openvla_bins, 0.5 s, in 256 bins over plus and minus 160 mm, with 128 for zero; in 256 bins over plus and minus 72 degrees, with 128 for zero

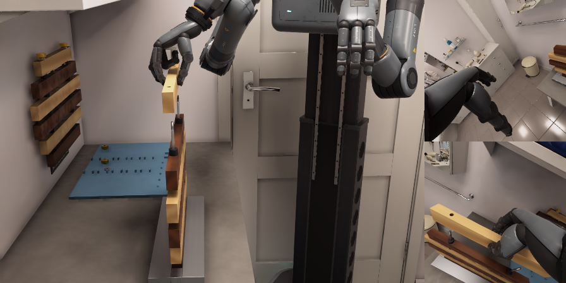R -90 -140 1048, 1 100 10, -100 1 -3, 16, tips 16 31 123, 25 64 124, 6 64 124, -13 42 57. L 266 -153 918, 2 94 33, 23 -32 92, 96, tips 17 13 122, 29 -106 123, 6 -107 125, -18 -107 121. Camera 627, -2 -94 -33

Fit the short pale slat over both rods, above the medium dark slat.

131 135 126 128 128 128 4 128 128 128 128 127 127 128 128 128 128 129 127 128 128 128 128 128 128 255 128 128 128 128 128 128 128 128 128 128 128 128
